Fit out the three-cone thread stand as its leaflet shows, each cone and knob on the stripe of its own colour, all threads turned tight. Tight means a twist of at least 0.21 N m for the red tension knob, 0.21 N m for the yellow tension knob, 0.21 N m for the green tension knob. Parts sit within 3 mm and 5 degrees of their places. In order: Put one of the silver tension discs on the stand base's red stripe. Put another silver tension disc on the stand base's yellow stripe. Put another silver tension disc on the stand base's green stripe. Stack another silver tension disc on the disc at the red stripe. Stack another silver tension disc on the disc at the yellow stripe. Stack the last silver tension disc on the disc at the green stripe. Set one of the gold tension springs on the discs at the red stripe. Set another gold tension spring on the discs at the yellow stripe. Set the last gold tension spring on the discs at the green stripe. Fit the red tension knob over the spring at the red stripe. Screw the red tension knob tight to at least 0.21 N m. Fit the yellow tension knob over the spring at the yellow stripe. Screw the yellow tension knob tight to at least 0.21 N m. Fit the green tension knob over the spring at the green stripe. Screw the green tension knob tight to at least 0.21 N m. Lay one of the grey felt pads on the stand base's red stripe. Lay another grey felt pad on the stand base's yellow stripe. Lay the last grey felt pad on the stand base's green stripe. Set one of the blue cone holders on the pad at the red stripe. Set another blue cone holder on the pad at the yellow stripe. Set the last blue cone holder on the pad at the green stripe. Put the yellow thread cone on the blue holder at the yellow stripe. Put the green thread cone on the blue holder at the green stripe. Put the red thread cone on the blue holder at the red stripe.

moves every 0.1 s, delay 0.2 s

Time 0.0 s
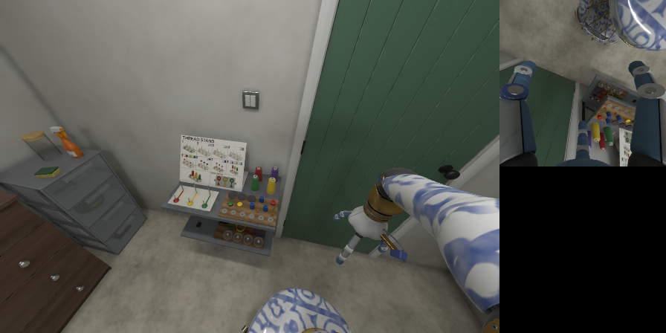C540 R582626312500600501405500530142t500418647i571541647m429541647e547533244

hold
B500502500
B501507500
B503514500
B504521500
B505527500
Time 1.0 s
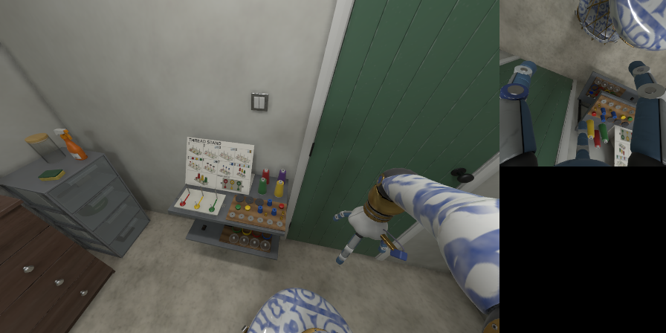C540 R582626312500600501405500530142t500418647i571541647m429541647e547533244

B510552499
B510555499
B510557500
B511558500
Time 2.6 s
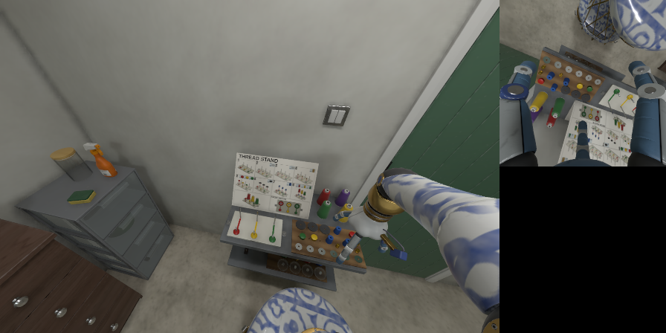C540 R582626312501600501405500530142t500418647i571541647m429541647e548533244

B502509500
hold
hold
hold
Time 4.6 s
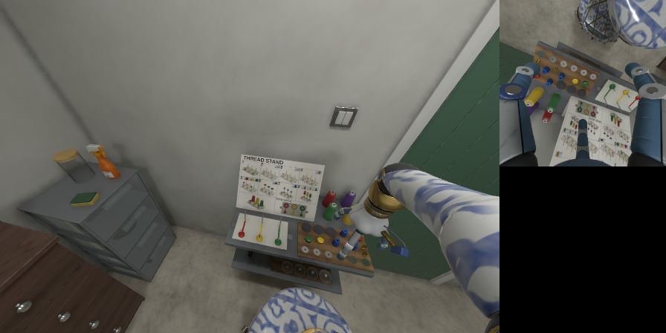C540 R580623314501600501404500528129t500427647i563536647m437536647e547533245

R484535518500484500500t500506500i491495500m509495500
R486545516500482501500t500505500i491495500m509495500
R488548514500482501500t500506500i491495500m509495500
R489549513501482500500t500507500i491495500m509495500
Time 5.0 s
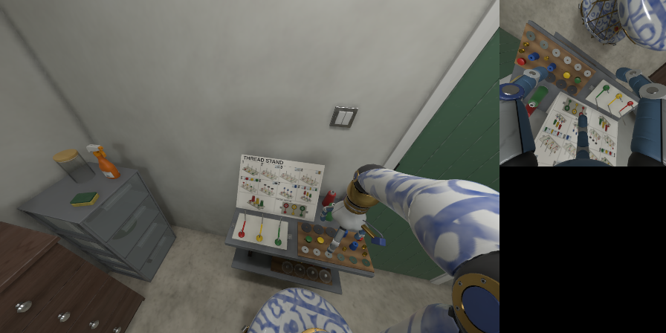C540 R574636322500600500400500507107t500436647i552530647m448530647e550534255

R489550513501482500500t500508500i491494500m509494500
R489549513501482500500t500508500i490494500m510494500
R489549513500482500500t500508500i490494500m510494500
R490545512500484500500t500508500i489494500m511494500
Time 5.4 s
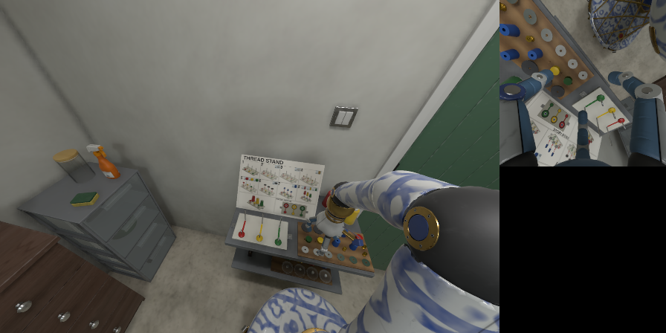C540 R569658328500600500402500480085t500445647i542524647m458524647e554538272

R492539510501488500500t500508500i489494500m511494500
R495527505501493500500t500511500i490495500m510495500
R498515502t500512499i495497499m505497499
R499506500t500513499i497498499m503498499
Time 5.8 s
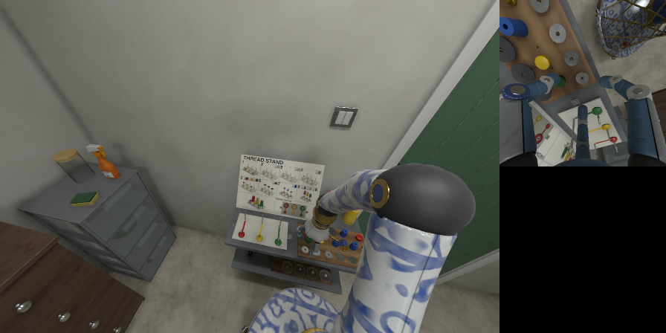C540 R565674332500600499407500462059t500455647i529517647m471517647e558545287

R500502500t500504499i494496498m506496498
Rt500512496i481489492m519489492
Rt500503500i500500501m500500501
Rt500502501i505503502m495503502
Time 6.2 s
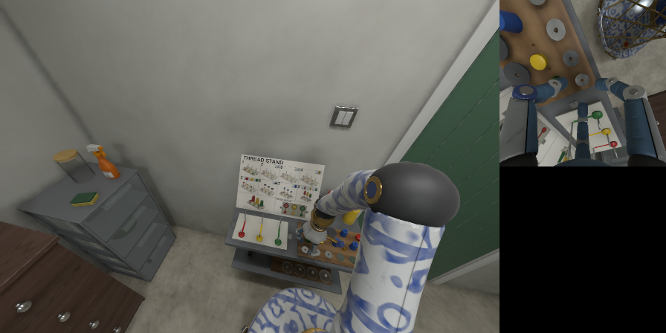C540 R565676333500600500408500462038t500467645i521512645m479512645e558546288

Rt500499502
hold
hold
R499505501
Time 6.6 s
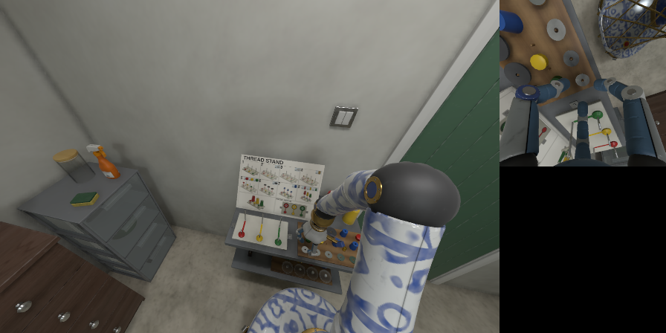C540 R565676332500600500408500462043t500470646i525514646m475514646e558546288

R498511501
R498518501
R498522501
R499519500
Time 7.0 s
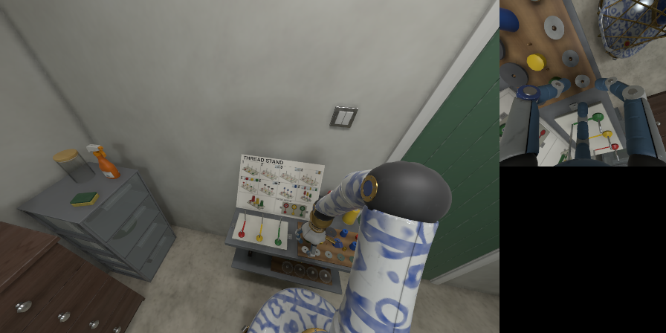C540 R565680333500600500408500462043t500470646i526515646m474515646e558548292

R500514500
hold
R500502500
hold
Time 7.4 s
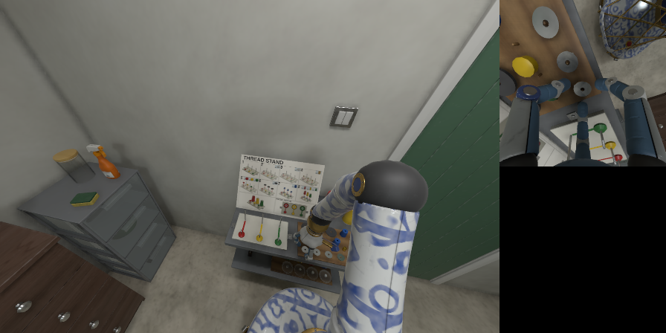C540 R564687333500600499408500462043t500470646i526515646m474515646e559552297

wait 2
R500501500
R500502500
R500503500
R500503500
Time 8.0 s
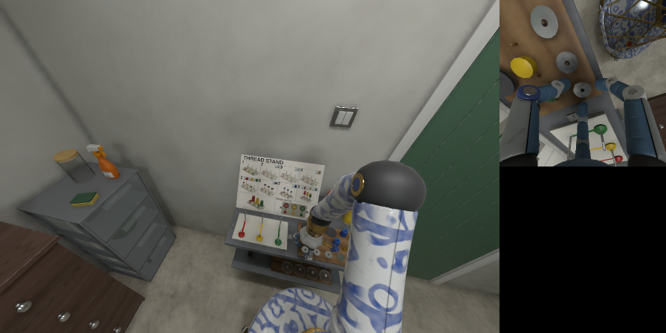C540 R564687333500600500408500462043t500470646i526515646m474515646e559552297

R500504500
R500504499
R500503499
R500500500
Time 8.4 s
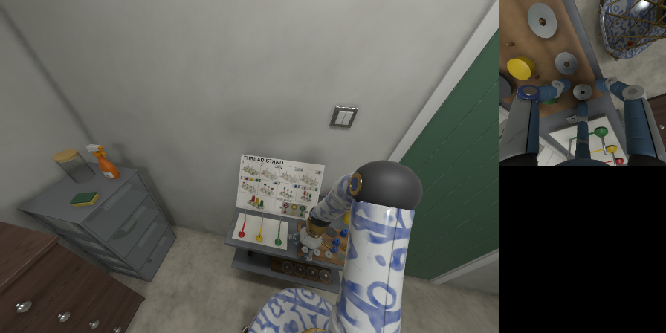C540 R564689333500600500408500462043t500470646i526515646m474515646e559553299

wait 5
Rt500501500i498499500m501500500
Rt500504500i496498500m504498500
hold
Rt500504500i496498500
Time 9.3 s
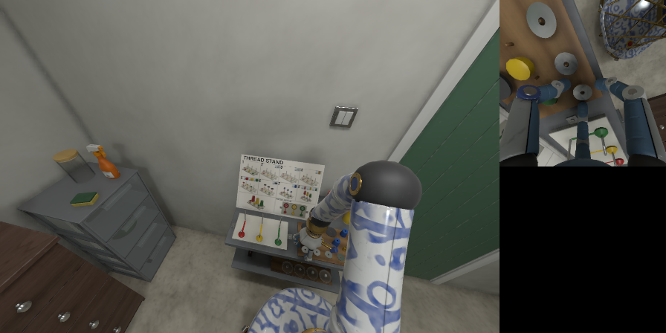C540 R564689333500600500408500462041t500471646i524514647m475515646e560553299

Rt500504500i496498500m504498500
Rt500504500i496498500m504498500
Rt500504500i496497500m504498500
Rt500504500i496497500m504498500
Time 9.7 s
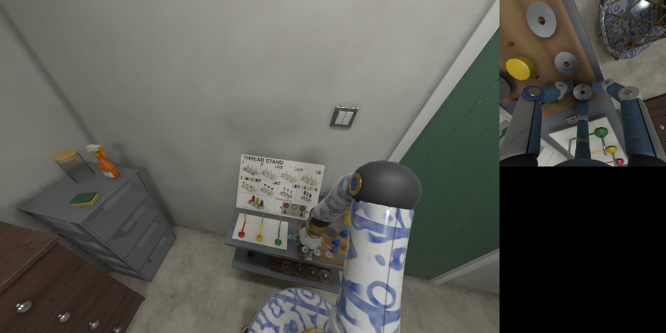C540 R564689333500600500408500462031t500477646i520512647m479512646e560553299

Rt500504500i498499500m504498500
Rt500499500i501500500m504498500
R500500500t500505498i492495496m506496497
Rt500512495i484490492m513491493
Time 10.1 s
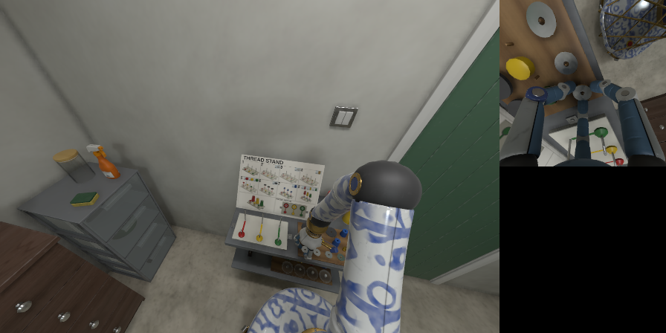C540 R564689333500600500408500462026t500479647i519511647m482511647e559553299

Rt500514494i482490491m514491492
R500494500t500513494i485491492m513492493
R499487501
R489480503500503500500i487490493
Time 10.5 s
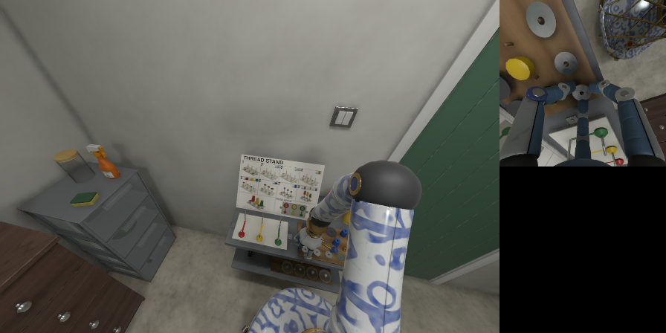C540 R564688333500600500408500462023t500479646i516510646m484510646e559552298

R477474507500507500500
R465473510500510500500
R457476512500513500500t500514493i485489491m513490492
R451484513500515500500t500516493i483487490m515488491
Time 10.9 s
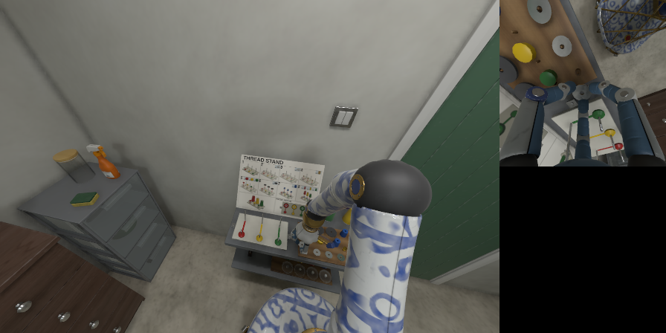C540 R555678336500600500404500470023t500480646i516510646m484510646e553547292

R448492512500516500500t500517492i482486488m517487489
R447496512500516500500
R447496511500515501500
R447494512500515501500i483486489
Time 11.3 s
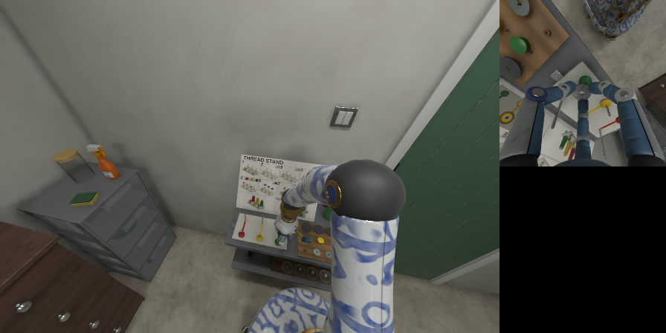C540 R533673341501600500400501493022t500479646i515510646m485510645e540547291

R448492513500515500500
R449497515500515500500
R450503516500515501500e469515509
R454509516500513501500e470518510
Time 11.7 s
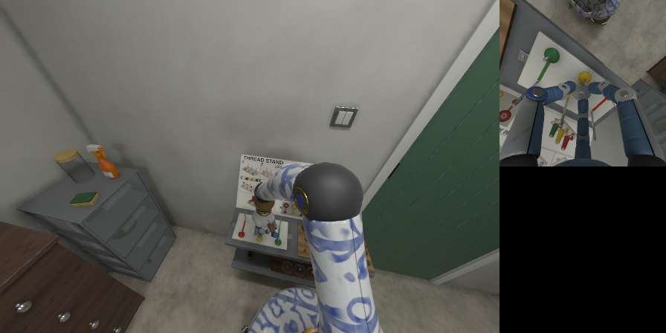C540 R510671347501600500401501516022t500479646i515510646m485510645e529550293

R461511514501509500500e476518511
R476511509501505500500e485513508
R490509504t500516493i486486491m514488492
R498505501t500514494i488487493m511489493
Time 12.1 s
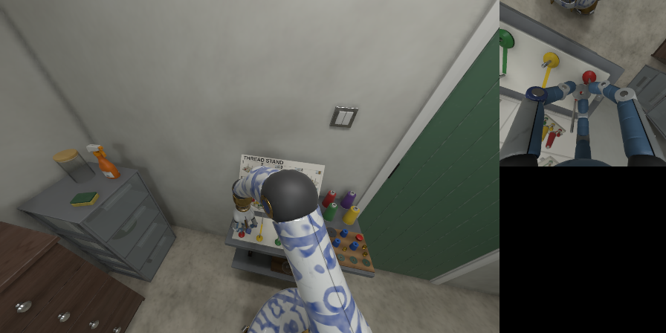C540 R494675352501600499405501530022t500479646i515510646m485510645e518558297

Rt500513494i490489493m510490494
Rm509491494
hold
R500499500
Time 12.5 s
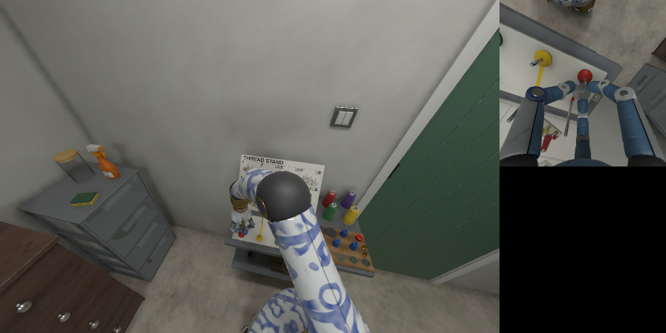C540 R493676353500600500405500530023t500478647i516509646m484509645e517559298

hold
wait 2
R500501499
R498502498
R497502498t500515493i489490494m508491495
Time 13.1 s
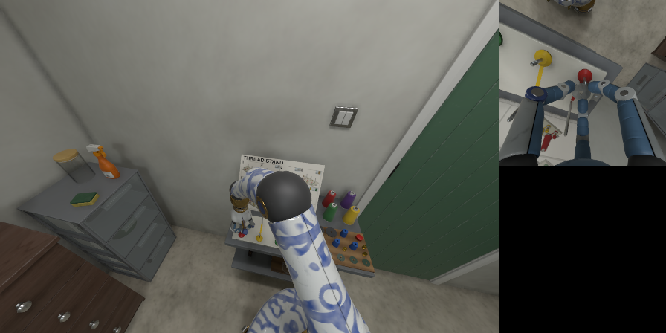C540 R493676353500600500405500530023t500478647i516508646m484509645e517559298

R496503497
hold
R499502499
R500502500
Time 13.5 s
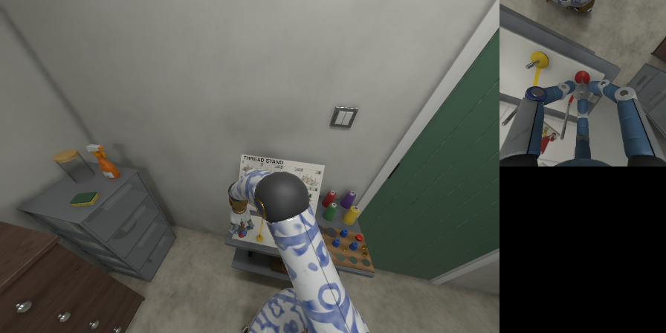C540 R491677352500600500405500530023t500479647i517509646m484509645e516559298

R500502500
R500502500
R501502500
hold
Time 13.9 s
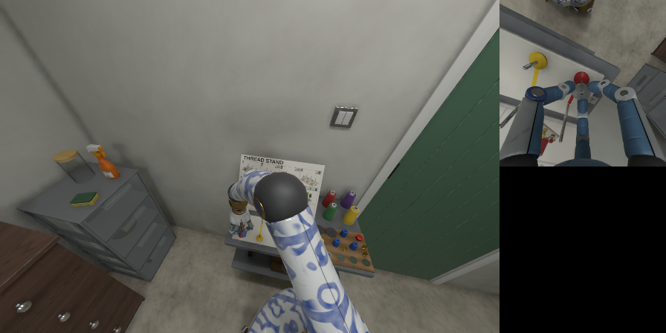C540 R491678352500600500405500530023t500479647i517509646m484509645e516559299

R500501500
R500502500
R500503500
R500504500t500516493i489490494m507490496
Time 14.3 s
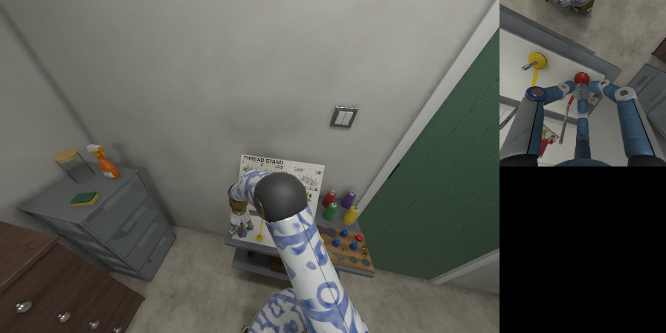C540 R491679352500600500405500530023t500479647i517509646m484509645e516560299

R500505500
R500505500
R500505500
R500505500t500516492i490489494m509491494
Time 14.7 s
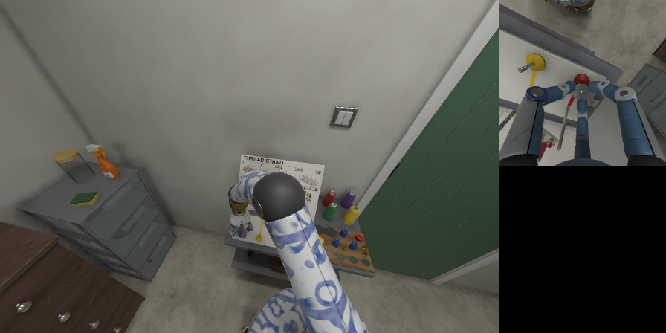C540 R491681352500600500405500530023t500479647i516509646m483508646e515561300

R500505500
R501505500
R501505500
R500505500
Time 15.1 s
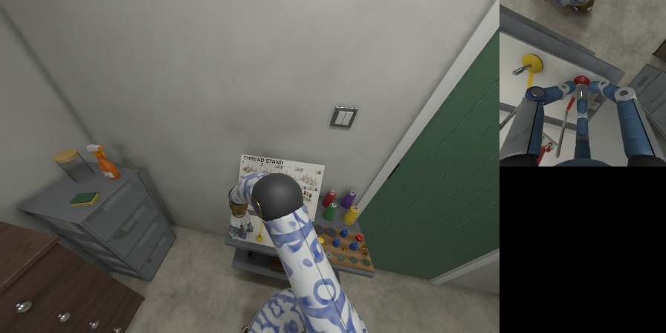C540 R491684352500600500405500530023t500479646i516509646m484509646e515562301

R500505500
R500505500
R500505500
R500504500
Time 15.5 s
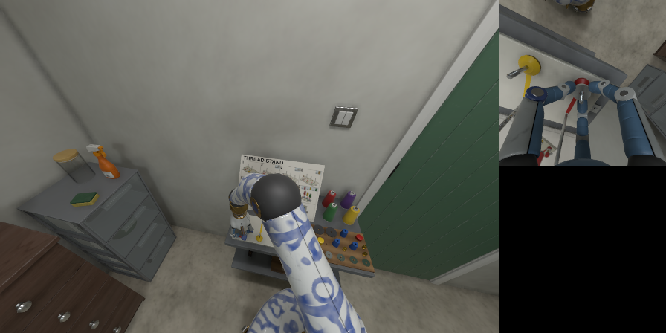C540 R491686352500600500405500530023t500479646i516509646m483509646e515564302

hold
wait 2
Rt500509496i495493497m505495498
R500499500500499500500t500501500i499499500m500499500
Rt500499500i501500500m499500500
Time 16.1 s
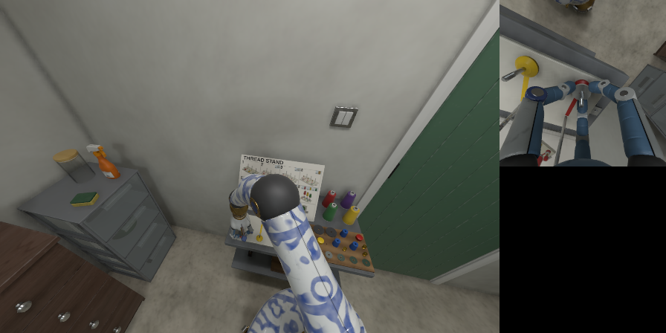C540 R491687352500600500405500530023t500479646i516509646m484509646e514564302

R500498500500499500500t500499500i501501500m499501500
R500492500t500499499i502501499m498501499
R501485499t500498499i502501499m497501499
R508482496500501500500t500495500i506503500m495503500
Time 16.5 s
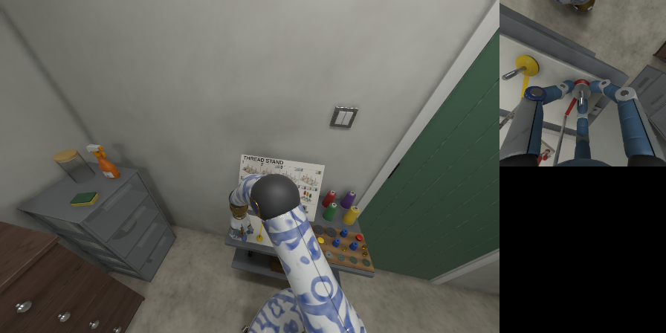C540 R491686352500600500404500529027t500477647i518510647m482510646e515563302

R516483492500504500500t500497500i505503500
R528483488500511500500
R538483484500518500500i501501500
R544485483500522500500
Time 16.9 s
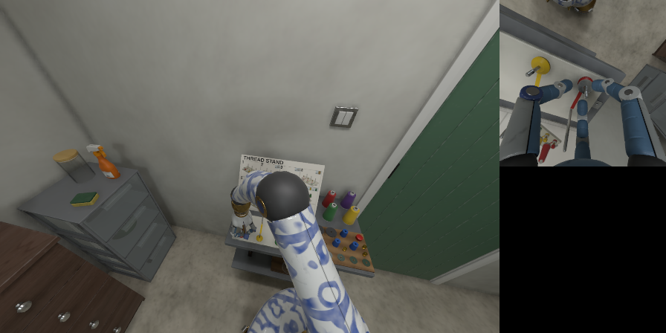C540 R496679349500600500406500533036t500473646i523513646m478512646e520556297

R546488484499523500500
R548494488499523500500
R549498490499524499500
R549501491499523499500e513495496
